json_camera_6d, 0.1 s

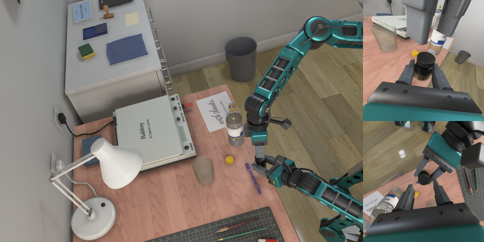R 269 92 1253, 19 67 72, -7 74 -67, 49. L 286 152 1316, -55 -23 80, 74 -57 35, 44. Camera 1919, -19 -67 -72
{"right": {"position": [0.269, 0.092, 1.253], "rotation": [0.979, -0.076, -0.188, -0.071, 0.741, -0.668], "gripper": 0.049}, "left": {"position": [0.286, 0.152, 1.316], "rotation": [-0.381, -0.786, -0.487, 0.742, -0.574, 0.346], "gripper": 0.044}}

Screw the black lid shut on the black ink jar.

{"right": {"position": [0.273, 0.106, 1.269], "rotation": [0.979, -0.076, -0.188, -0.071, 0.741, -0.668], "gripper": 0.049}, "left": {"position": [0.286, 0.152, 1.316], "rotation": [-0.381, -0.786, -0.487, 0.742, -0.574, 0.346], "gripper": 0.035}}
